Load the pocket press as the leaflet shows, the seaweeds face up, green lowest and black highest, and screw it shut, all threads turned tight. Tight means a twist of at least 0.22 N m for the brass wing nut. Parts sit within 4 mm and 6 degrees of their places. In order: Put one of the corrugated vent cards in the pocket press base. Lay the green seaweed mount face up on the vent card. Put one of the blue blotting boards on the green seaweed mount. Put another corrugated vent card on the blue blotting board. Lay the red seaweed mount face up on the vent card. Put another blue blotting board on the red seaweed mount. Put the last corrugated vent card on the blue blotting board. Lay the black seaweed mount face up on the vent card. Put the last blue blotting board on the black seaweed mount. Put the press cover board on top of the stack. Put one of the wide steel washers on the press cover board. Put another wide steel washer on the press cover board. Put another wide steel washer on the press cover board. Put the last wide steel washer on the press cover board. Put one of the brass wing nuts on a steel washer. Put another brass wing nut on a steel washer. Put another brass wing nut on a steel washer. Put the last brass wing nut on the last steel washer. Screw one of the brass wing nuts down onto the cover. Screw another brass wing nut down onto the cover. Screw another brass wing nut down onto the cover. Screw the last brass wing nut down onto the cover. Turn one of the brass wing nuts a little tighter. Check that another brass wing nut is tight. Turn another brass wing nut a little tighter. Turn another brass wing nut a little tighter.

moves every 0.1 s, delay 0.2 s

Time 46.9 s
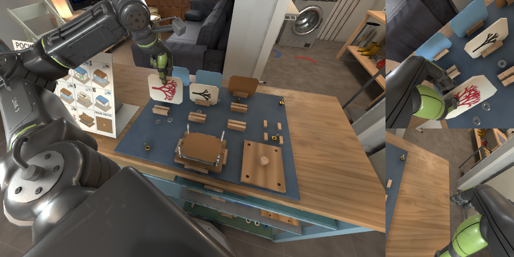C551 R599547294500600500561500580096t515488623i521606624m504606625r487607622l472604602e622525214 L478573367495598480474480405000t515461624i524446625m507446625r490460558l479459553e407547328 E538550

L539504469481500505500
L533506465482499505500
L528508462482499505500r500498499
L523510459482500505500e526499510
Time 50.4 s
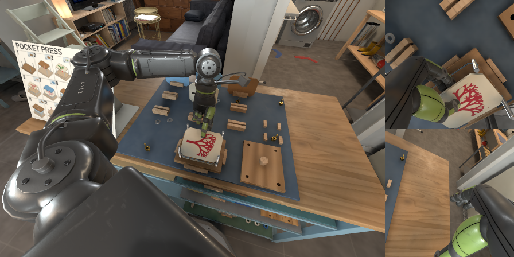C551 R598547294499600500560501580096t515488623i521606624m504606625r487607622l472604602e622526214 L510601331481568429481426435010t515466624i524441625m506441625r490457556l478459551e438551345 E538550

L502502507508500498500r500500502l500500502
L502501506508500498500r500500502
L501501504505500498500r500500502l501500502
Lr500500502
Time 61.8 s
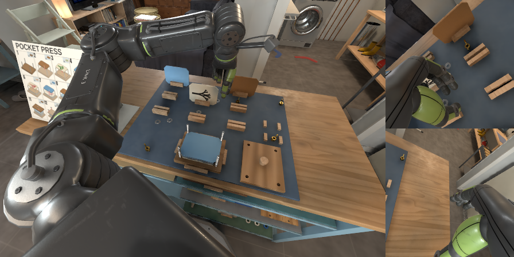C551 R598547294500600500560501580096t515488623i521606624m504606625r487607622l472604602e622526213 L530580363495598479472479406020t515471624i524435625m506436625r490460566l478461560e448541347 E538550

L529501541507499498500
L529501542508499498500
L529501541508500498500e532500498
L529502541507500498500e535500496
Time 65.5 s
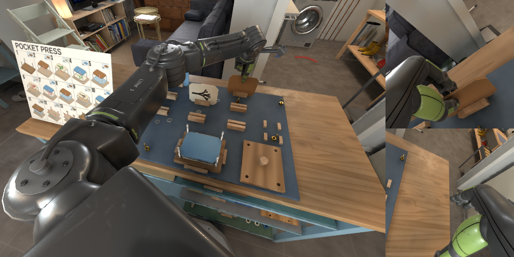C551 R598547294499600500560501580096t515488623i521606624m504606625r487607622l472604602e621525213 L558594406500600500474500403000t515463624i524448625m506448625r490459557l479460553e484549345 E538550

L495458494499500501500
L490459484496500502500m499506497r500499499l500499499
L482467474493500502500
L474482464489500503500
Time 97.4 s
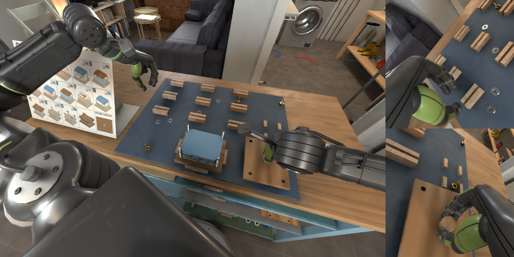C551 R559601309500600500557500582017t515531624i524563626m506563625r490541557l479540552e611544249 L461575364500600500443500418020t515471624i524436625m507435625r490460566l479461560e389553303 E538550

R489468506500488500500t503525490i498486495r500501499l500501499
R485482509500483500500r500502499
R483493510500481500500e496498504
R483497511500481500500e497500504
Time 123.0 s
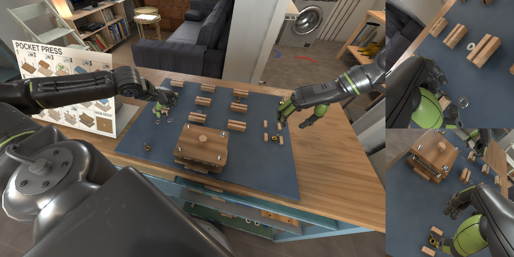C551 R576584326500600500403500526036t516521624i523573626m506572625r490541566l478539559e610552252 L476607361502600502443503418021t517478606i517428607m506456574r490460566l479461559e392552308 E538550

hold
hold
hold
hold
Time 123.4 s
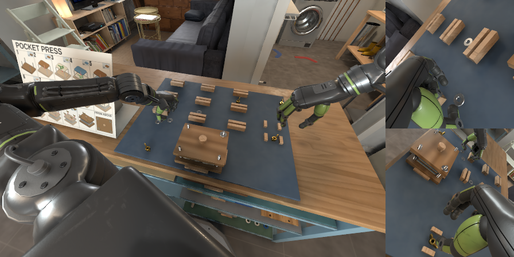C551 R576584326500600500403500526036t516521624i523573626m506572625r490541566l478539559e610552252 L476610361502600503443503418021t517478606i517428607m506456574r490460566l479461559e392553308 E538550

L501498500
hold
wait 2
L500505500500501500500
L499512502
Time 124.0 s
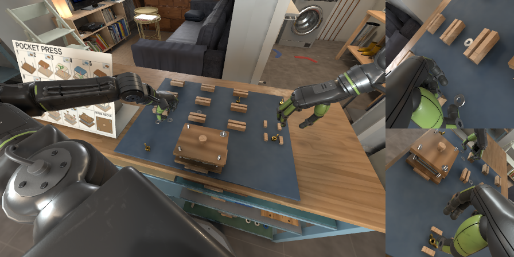C551 R576584326500600500403500526036t516521624i523573626m506572625r490541566l478539559e610552252 L476610361502600503443503418021t517478606i517428607m506456574r490460566l479461559e392553308 E538550

L498516501501501501500
L499516500
L500512499
L500508499
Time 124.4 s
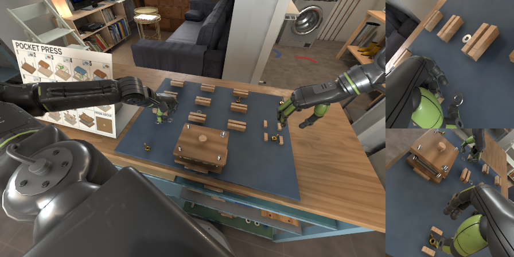C551 R576584326500600500403500526036t516521624i523573626m506572625r490541566l478539559e610552252 L475614362502600503442503418021t517478606i517428607m506456574r490460566l479461559e392552309 E538550

hold
hold
hold
L500499499
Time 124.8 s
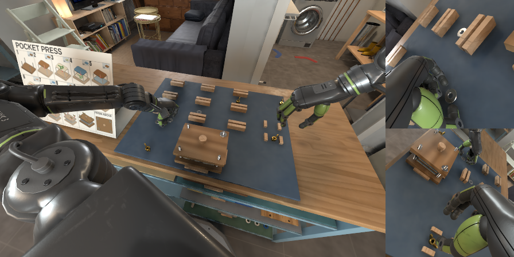C551 R576584326500600500403500526036t516521624i523573626m506572625r490541566l478539559e610552252 L475619362501600503442504418021t517478606i517428607m506456574r490460566l479461559e393552310 E538550

hold
L500500499
L501501499
Lt501496500i501505500
L500500499t501496501
hold
Lt501496501i500505501
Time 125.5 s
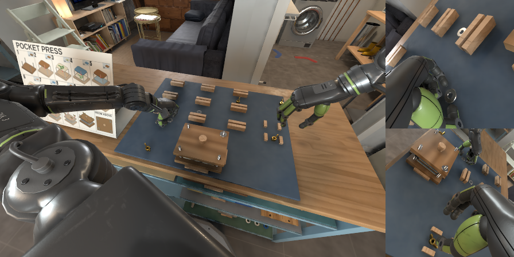C550 R576584326500600500403500526036t516521624i523573626m506572625r490541566l478539559e610552252 L475619362501600503442504418019t516478606i517430607m506456574r490460566l479461559e393552310 E538550

L501500499
Lt500501500i500505500
L501499500i501506500
hold
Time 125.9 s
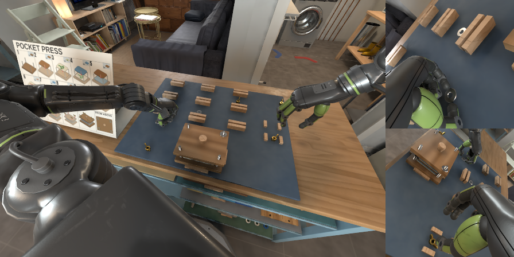C550 R576584326500600500403500526036t516521624i523573626m506572625r490541566l478539559e610552252 L475619362501600503442503418014t517475607i517436608m506456574r490460566l479461559e393552310 E538550

L500499499i501505500
L500500498i500505500
Li500505500
Li500505500
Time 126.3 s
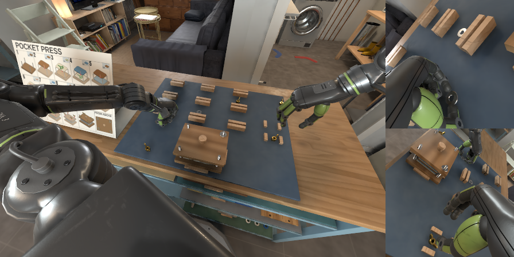C551 R576584326500600500403500526036t516521624i523573626m506572625r490541566l478539559e610552252 L475619362501600503442504418013t517477606i519441608m506456574r490460566l479461559e393552310 E538550

Lt500499500i500501499
Lt501497499i501502498m500500499r500500499l500499499
Lt501496499i501503498m500500497r500500497l501500497
Li501504498
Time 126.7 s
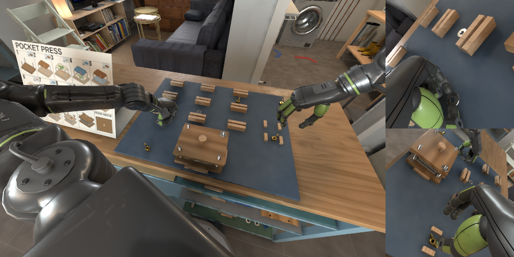C551 R576584326500600500403500526036t516521624i523573626m506572625r490541566l478539559e610552252 L475619362501600503442504418012t517477606i519444608m506456574r490460566l479461559e393552310 E538550

Lt500497499m500500497r500500497l501499497
Lm500500497r500500497l501500497
hold
Lm500500497r500500497l500500498
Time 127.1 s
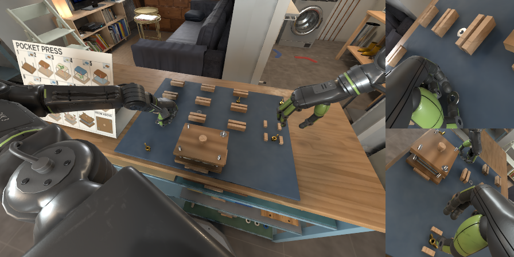C551 R576584326500600500403500526036t516521624i523573626m506572625r490541566l478539559e610552252 L475619362501600503442504419011t517476607i519443608m506456570r490460562l479461556e393552310 E538550

hold
L500497499m500500497r500499498l500499499
L500493499
L501486499500502499500
L501478498500503499500m500499499r500499499l500499499
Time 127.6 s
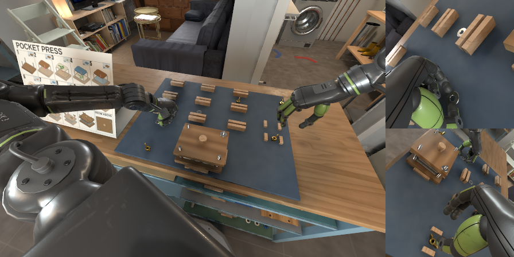C551 R576584326500600500403500526036t516521624i523573626m506572625r490541566l478539559e610552252 L475618362501600503442503419011t517475607i519443608m506456567r490460559l479460553e393552310 E538550

L504474495500507500500
L509474490500513500500
L513478487500517500500r499499499
L514483486500518500500
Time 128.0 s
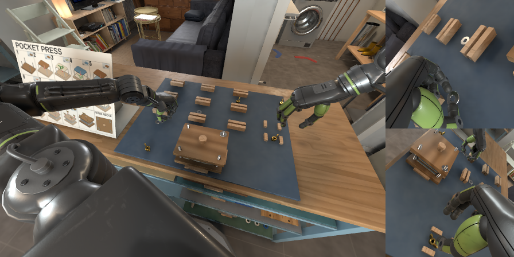C551 R576584326500600500403500526036t516521624i523573626m506572625r490541566l478539559e610552252 L476611362502600503438504422011t517475607i519443609m506456565r490459558l478459552e392552308 E538550

L514486486500518500500
L514487485500518500500
L515487485500518500500
L514488485500518499500
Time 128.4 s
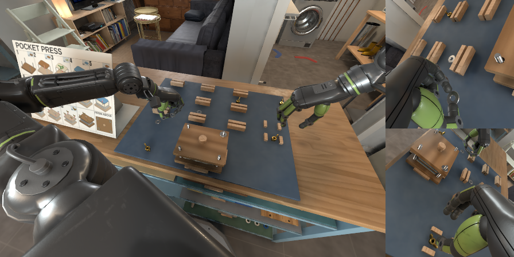C551 R576584326500600500403500526036t516521624i523573626m506572625r490541566l478539559e610552252 L482603356503600502420503440011t517475607i519443609m506455565r490458557l478459552e392552309 E538550

L514488485500519499500
L514488485500518500500
L514488486499518500500
L514488486499518500500
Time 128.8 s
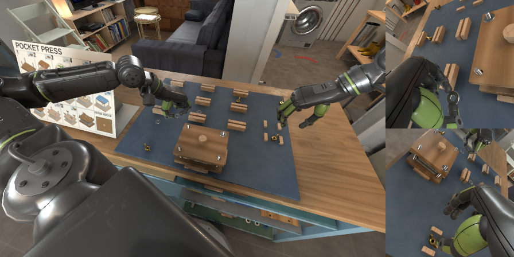C551 R576584326500600500403500526036t516521624i523573626m506572625r490541566l478539559e610552252 L489598349504600501406504468011t517475607i519443609m506455565r490458557l478459552e395551314 E538550

L513488486500518500500
L513489486500518500500
L512492488500516500500
L509496490500512500500
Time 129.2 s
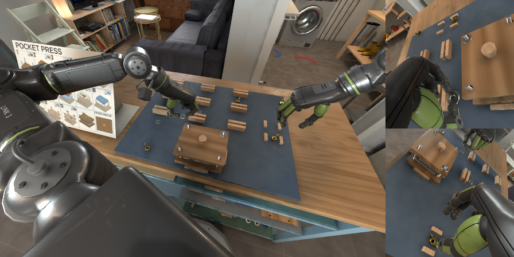C551 R576584326500600500403500526036t516521624i523573626m506572625r490541566l478539559e610552252 L494594344503600500401503490011t517475607i519443609m506455565r490458557l478459552e398551318 E538550

L505500493500507500500
L502500496
hold
hold
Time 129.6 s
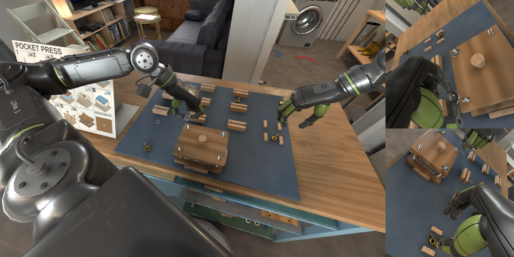C551 R576584326500600500403500526036t516521624i523573626m506572625r490541566l478539559e610552251 L498592341503600499400503509011t517475607i519443609m506455565r490458557l478459552e402550322 E538550

L500504497
L500510495502500501500
L500512494502500502500
L500510495502500502500
L500507498
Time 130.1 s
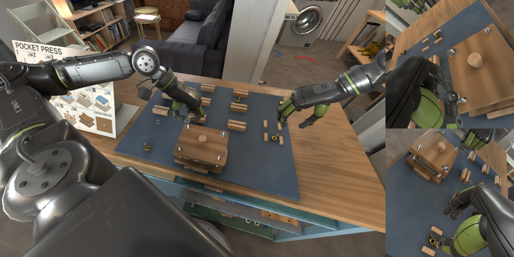C551 R576584326500600500403500526036t516521624i523573626m506572625r490541566l478539559e610552252 L498594340503600500400503509011t517475607i519443609m506455565r490458557l478459552e402550322 E538550

L501504500
L502502501
L502501500
L501501500
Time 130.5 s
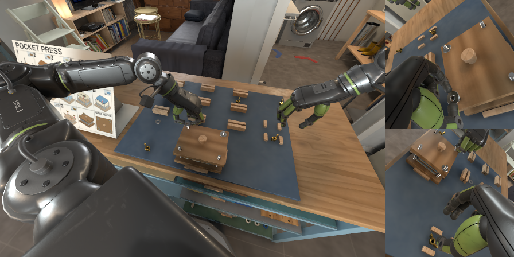C551 R576584326500600500403500526036t516521624i523573626m506572625r490541566l478539559e610552252 L498598339501600502400501509011t517475607i519443609m506455565r490458557l478459552e402551322 E538550

L501501500t498498498
hold
L499500499
L499500498
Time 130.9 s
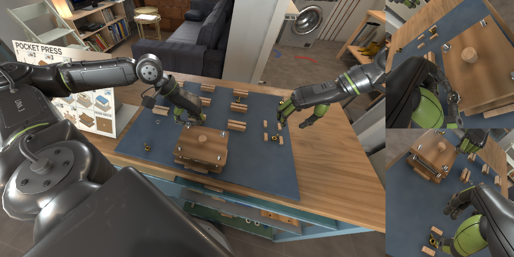C551 R576584326500600500403500526036t516521624i523573626m506572625r490541566l478539559e610552252 L498599340501600502400501509011t518475607i519443608m506455565r490458557l478459552e403551323 E538550

L500500497
Lt499499499
L501500498t499500499i500504498m500500501r500500501l500500501
Lm500501502r500500502
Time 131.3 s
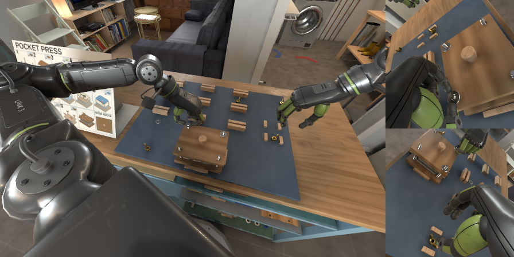C551 R576584326500600500403500526036t516521624i523573626m506572625r490541566l478539559e610552252 L498600340501600502400501509011t516475606i519442609m506455565r490458557l478459552e402551323 E538550

L500500499l501501502
Lm500500502
hold
hold
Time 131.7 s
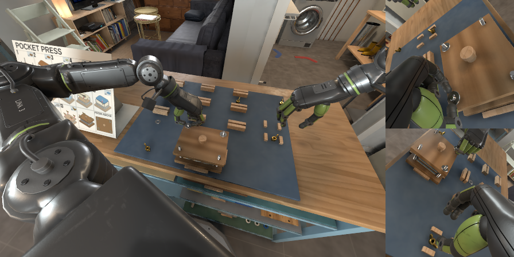C551 R576584326500600500403500526036t516521624i523573626m506572625r490541566l478539559e610552252 L498600340501600502400501509011t516476606i518443608m506456566r490458559l478460554e402551323 E538550

L501503499
L501506499t500499500i500503499r500500501
L500504499i500501500r500500501
Lt500501500i500499500r500500499
Lt500504501i500496500r500500499
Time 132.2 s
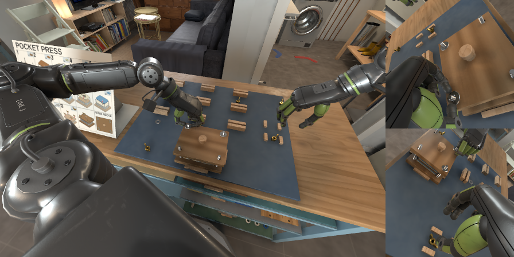C551 R576584326500600500403500526036t516521624i523573626m506572625r490541566l478539559e610552252 L498602340501600502400501509012t516476606i518443608m507456567r490458560l479460554e402551323 E538550

Lt499506501i499494500
Lt500503500i498488500m500500502r500500502l500500502
Lt501498499i498489499m500501505r500501504
Lt502495499i499490499m500501505r500501505
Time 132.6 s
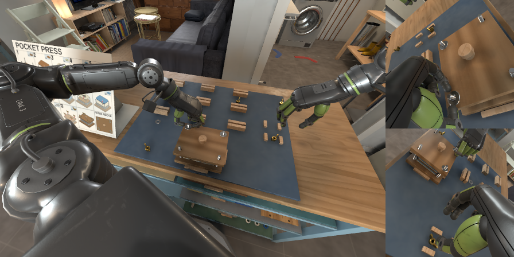C551 R576584326500600500403500526036t516521624i523573626m506572625r490541566l478539559e610552252 L498602340501600502400501509017t515480607i518440608m506456567r490458560l479460554e402551323 E538550

Lm500500504r500501503l500500502
Li500500501r500500502
Li500502500m500500502r500500502l500500502
Li500503500
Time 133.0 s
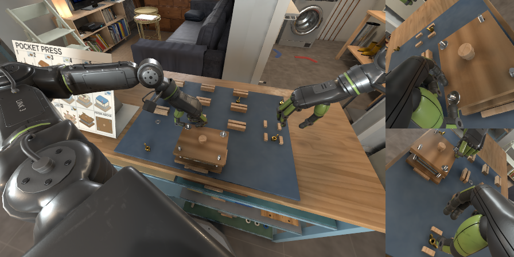C551 R576584326500600500403500526036t516521624i523573626m506572625r490541566l478539559e610552252 L498602340501600502400501509019t517477606i517428607m506457573r490460564l478460557e402551323 E538550

hold
hold
L500488498l501501501
L500476498
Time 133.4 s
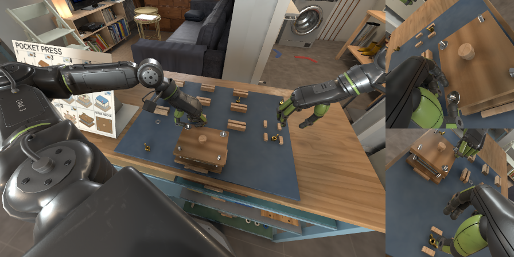C551 R576584326500600500403500526036t516521624i523573626m506572625r490541566l478539559e610552252 L498602340501600502400501509017t517476606i517430607m506457574r490460566l478460559e402551323 E538550

L500466499
L500463499
L501468499
L501476499
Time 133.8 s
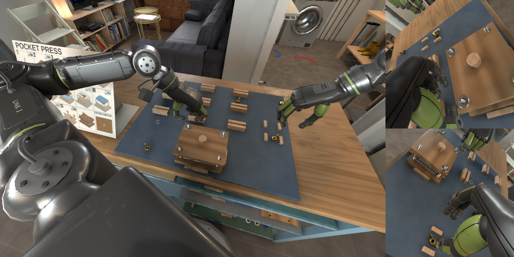C551 R576584326500600500403500526036t516521624i523573626m506572625r490541566l478539559e610552252 L498591340501600502400501509017t517476606i517431607m506457574r490460566l479461559e402550323 E538550

L500487499
L500495499
hold
hold
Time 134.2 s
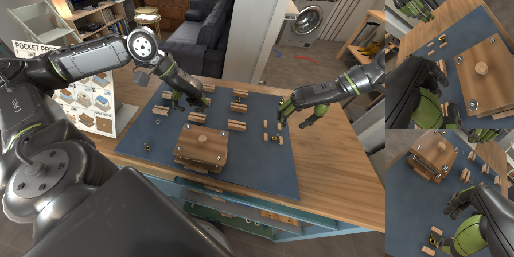C551 R576584326500600500403500526036t516521624i523573626m506572625r490541566l478539559e610552252 L498583340501600502400501509017t517476606i517431607m506457574r490460566l479461559e403549324 E538550

B500500501
B500500507
B500500519
B500499534
B500499547
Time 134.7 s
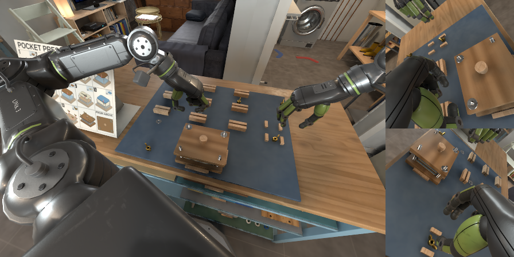C551 R576584326500600500403500526036t516521624i523573626m506572625r490541566l478539559e610552251 L498583340501600502400501509017t517476606i517431607m506457574r490460566l479461559e404549325 E538550

B500499558
B500498567
B500498572
B500498574
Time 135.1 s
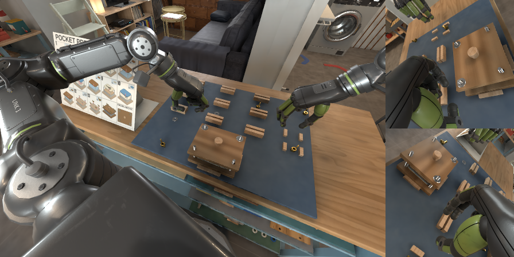C551 R575584326500600500403500526036t516521624i523573626m506572625r490541566l478539559e610552249 L498583340501600502400501509017t517476606i517431607m506457574r490460566l479461559e406549326 E538550

B500499574
B500499572
B500499566
B499498557
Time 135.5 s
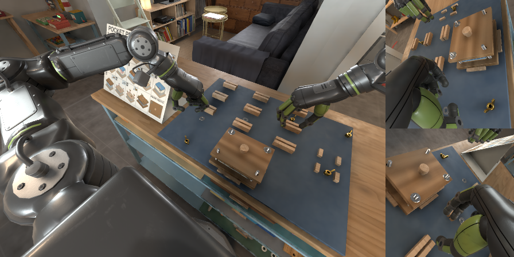C551 R576584326500600500403500526036t516521624i523573626m506572625r490541566l478539559e610552249 L498583340501600502400501509017t517476606i517431607m506457574r490460566l479461559e406549327 E538550

B499499547
B500499535
B500499521
hold
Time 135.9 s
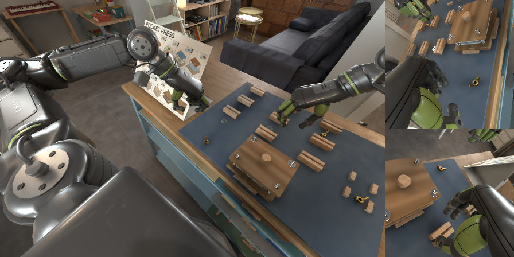C551 R576584326500600500403500526036t516521624i523573626m506572625r490541566l478539559e610552250 L498583340501600502400501509017t517476606i517431607m506457574r490460566l479461559e405549325 E538550

hold
hold
hold
hold
